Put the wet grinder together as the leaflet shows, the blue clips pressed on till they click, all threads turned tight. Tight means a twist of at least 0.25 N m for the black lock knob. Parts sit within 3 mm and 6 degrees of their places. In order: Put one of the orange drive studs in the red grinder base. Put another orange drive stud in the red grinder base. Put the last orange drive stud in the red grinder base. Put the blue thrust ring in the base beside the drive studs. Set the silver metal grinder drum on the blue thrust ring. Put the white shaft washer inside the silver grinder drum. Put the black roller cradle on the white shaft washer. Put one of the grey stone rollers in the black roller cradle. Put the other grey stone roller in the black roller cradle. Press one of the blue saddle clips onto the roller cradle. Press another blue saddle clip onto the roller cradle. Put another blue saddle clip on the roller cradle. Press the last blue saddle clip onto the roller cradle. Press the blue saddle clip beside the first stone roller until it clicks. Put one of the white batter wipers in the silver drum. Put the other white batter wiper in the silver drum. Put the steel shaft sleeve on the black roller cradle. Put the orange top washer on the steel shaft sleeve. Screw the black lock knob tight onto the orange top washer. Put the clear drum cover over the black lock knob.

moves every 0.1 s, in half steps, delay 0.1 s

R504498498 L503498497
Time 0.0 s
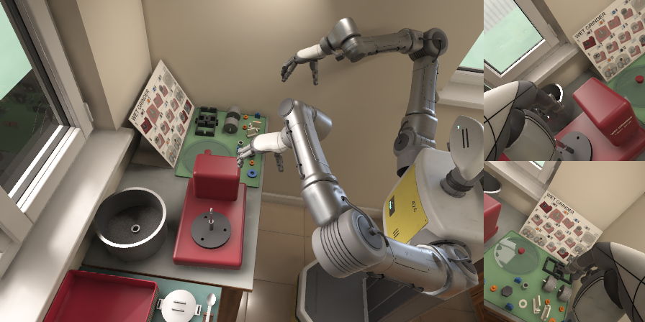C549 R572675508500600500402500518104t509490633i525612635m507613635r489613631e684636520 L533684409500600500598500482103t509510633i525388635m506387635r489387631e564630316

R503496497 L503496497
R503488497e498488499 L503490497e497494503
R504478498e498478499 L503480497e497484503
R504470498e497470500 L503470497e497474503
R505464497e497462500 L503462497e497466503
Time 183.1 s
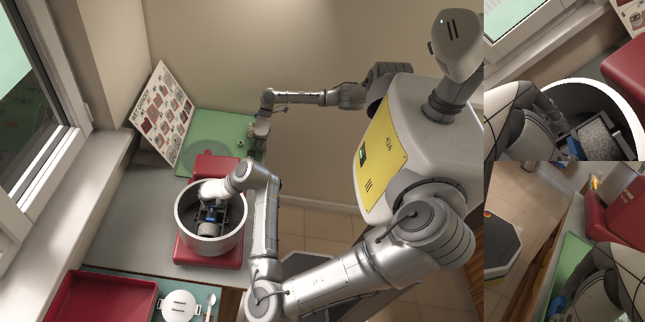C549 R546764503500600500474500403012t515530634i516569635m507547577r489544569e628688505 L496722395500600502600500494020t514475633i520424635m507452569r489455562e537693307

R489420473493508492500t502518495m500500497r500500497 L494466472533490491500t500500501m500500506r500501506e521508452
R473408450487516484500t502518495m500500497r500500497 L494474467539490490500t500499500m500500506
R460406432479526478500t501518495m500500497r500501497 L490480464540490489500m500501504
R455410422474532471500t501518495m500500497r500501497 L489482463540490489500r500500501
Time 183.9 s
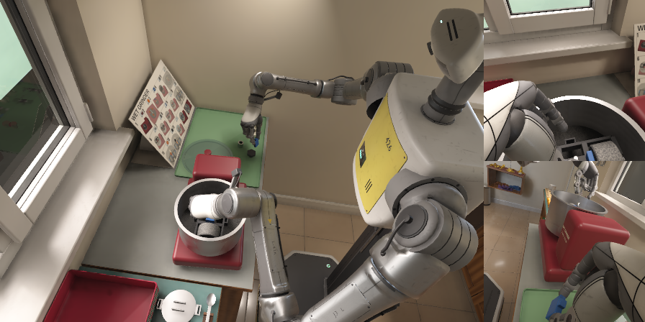C549 R534731480523594473445490417012t515530634i517569636m507548570r489545562e620685509 L492711385511585551599486503025t514478634i517421635m507453580r489456571e551698287

R450430409471536466500t502518495r500501499 L492488462540490489500
R450432409471536469500t502518495 L490490461540490489500
R449436407471538469500t502518495 L489490463542488490500
R450438406471538469500t502518495 L490492464542488490500
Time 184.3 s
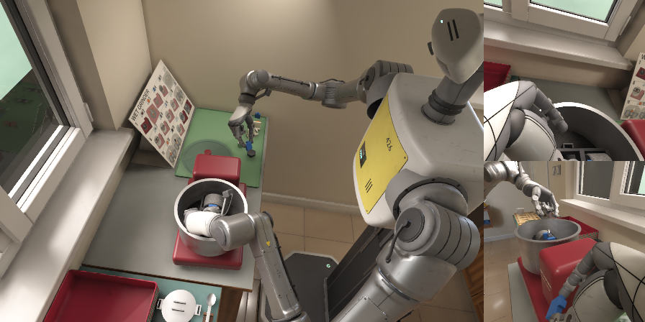C549 R523716460534578448423491436012t515530634i517569636m507549568r489546560e611688506 L490708379512566574597476505025t514478634i517421635m507453580r489456571e563700278

R451442401470538468500t502518495e464534458 L492492462540490489500
R450444400471536469500t502518495e465538454 L490492464540490489500
R449450397471538469500t502518495 L489492466540488489500
R448454396471538469500 L489492466542488490500
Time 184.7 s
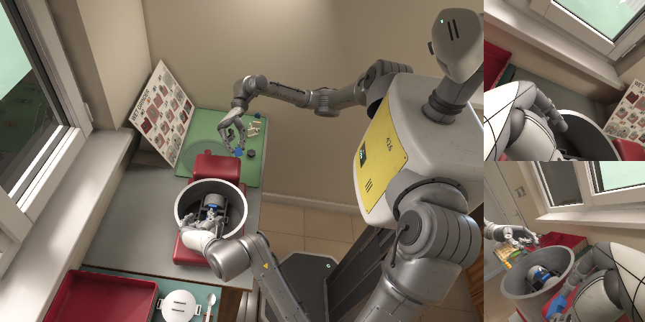C549 R513703439534557425409500459012t515530634i517569636m507549568r489546560e604694498 L488705372510541591594467504025t514478634i517421635m507453580r489456571e573702272

R449460395471538469500 L491492467542490490500
R447464393471538469500e467546420 L492492468540490489500
R447472390471538469500e470550401 L490490468540490489500
R447480388471538469500e471550386 L490490468540490489500
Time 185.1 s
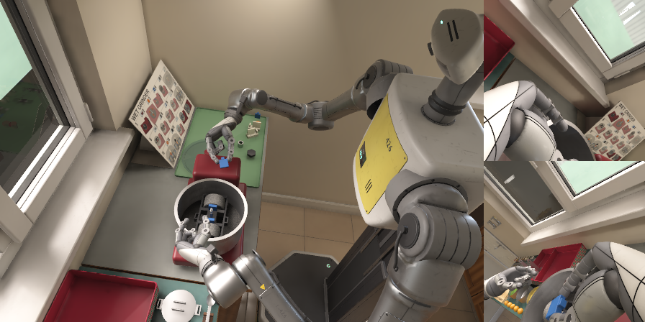C549 R501693417522533408403517483012t515530634i517569636m507549568r489546560e596702486 L485702366505511599591459500025t514478634i517421635m507453580r489456571e581702269

R448488386471538469500e476546370 L490490471540490489500
R450498387471536469500e481540364 L489490478537490489500
R453510395476532473500e482524395 L489484491533490491500
R459520408482526478500e481510438 L489482507526492493500
